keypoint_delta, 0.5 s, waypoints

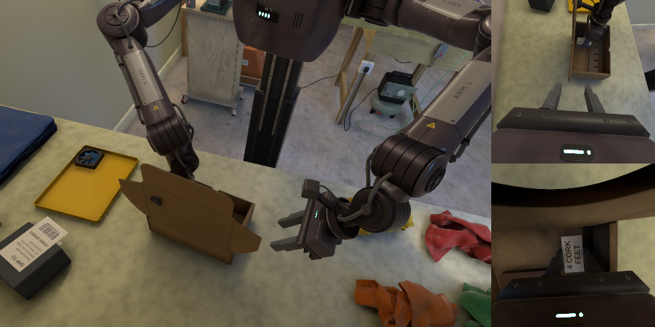R -104 721 427, -8 98 -20, -93 0 37, 37. L 135 518 287, -54 82 20, 35 0 94, 45. Base. Camera 741, 9 74 67, 99 -12 0

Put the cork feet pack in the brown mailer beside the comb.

R500500500514500494486500505 L500500500500500500500500500 B500500500
